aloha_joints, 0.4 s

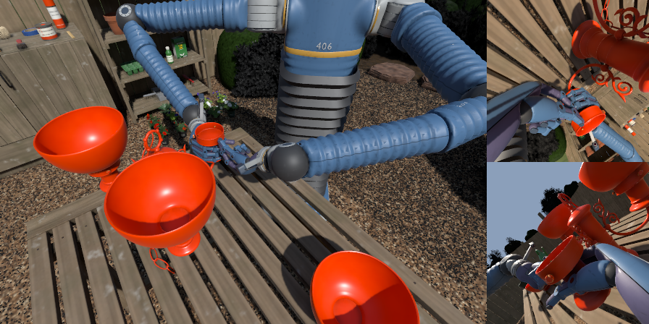R joints 108 84 -141 130 107 37 53, 568 -307 155, 42 91 0, 91 -42 1, 29, tips 15 3 144, 23 51 142, 6 43 138, -11 56 139. L joints 86 14 -94 86 142 -57 101, 593 -292 197, -62 -78 12, 6 11 99, 0, tips 24 -33 144, 24 -47 140, 5 -31 68, -8 -29 61. Torso joints 322. Camera 1111 -134 651, -70 -14 -70, -17 99 -3
[1.509, 0.245, -1.641, 1.493, 2.475, -0.997, 1.767, 0.00, 0.024, -0.033, 0.144, 0.024, -0.047, 0.140, 0.005, -0.031, 0.068, -0.008, -0.029, 0.061, 1.876, 1.461, -2.464, 2.274, 1.872, 0.647, 0.918, 0.25, 0.015, 0.003, 0.144, 0.023, 0.051, 0.142, 0.006, 0.043, 0.138, -0.011, 0.056, 0.139, 0.322]

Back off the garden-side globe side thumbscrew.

[1.449, 0.169, -1.542, 1.360, 2.522, -1.351, 2.240, 0.00, 0.023, -0.046, 0.142, 0.020, -0.034, 0.132, 0.005, -0.030, 0.068, -0.008, -0.029, 0.061, 1.878, 1.458, -2.463, 2.276, 1.882, 0.641, 0.922, 0.13, 0.016, 0.015, 0.146, 0.021, 0.040, 0.139, 0.006, 0.043, 0.138, -0.011, 0.051, 0.138, 0.321]
